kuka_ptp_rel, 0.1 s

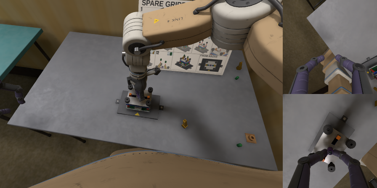R joints 95 -11 -115 72 -66 11 -20, 379 -16 108, 0 1 -100, -96 -27 0, 10, tips 0 -13 144, 0 14 145. L joints 130 63 -129 124 -77 11 -81, 307 398 218, 0 0 -100, 68 -73 0, 29, tips 0 23 146, 0 -22 146. Torso joints 517. Base. Head -5 60. Camera 86 -3 619, 50 -4 -87, -8 -100 0

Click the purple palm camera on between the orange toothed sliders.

R: PTP_REL {A1 -0.05, A2 0.06, A3 -0.04, A4 0.03, A5 0.04, A6 -0.05, A7 -0.03}
R: GRIP(0.0)
L: GRIP(29.1)
